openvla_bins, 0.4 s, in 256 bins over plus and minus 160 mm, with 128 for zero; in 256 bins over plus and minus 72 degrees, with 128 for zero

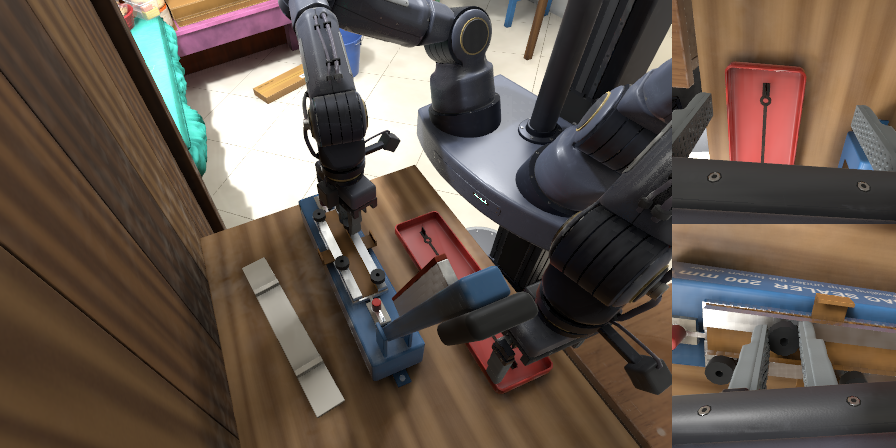R 25 -4 732, 10 64 76, 55 60 -58, 22. L 260 170 523, 10 64 76, -93 33 -15, 110. Base. Camera 666, -10 -64 -76

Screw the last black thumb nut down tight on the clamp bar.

129 130 131 132 153 156 29 128 128 128 128 128 128 255 128 128 128
